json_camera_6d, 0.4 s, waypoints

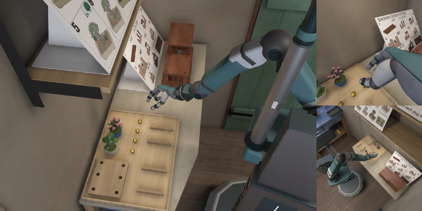R -31 -9 1293, -69 66 30, -42 -70 58, 18, tips 15 24 124, 15 70 125, 6 43 74. Base. Camera 2010, 0 -63 -77
{"arm": {"position": [-0.031, -0.009, 1.293], "rotation": [-0.595, -0.271, -0.757, -0.418, -0.699, 0.580], "gripper": 0.018, "thumb": [0.015, 0.024, 0.124], "index": [0.015, 0.070, 0.125], "middle": [0.006, 0.043, 0.074]}, "base": [0.000, 0.000, 0.000]}

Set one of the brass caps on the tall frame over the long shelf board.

{"arm": {"position": [-0.084, 0.072, 1.401], "rotation": [-0.591, -0.267, -0.761, -0.433, -0.692, 0.578], "gripper": 0.018, "thumb": [0.015, 0.024, 0.124], "index": [0.015, 0.070, 0.125], "middle": [0.006, 0.043, 0.074]}, "base": [0.000, 0.000, 0.000]}
